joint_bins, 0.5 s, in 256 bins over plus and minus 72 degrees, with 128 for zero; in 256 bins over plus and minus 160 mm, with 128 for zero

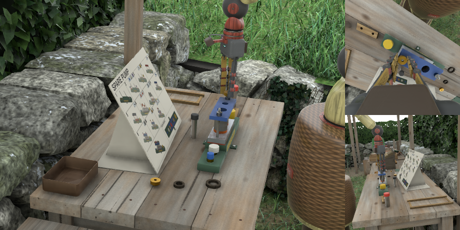R joints 21 -9 32 116 0 42 147, 399 -142 173, -1 0 -100, -20 98 0, 28. Torso joints 229. Base. Camera 751 1636 804, -9 -92 -38, -100 8 5

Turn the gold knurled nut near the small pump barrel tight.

128 128 128 128 127 128 142 38 128 128 128 128
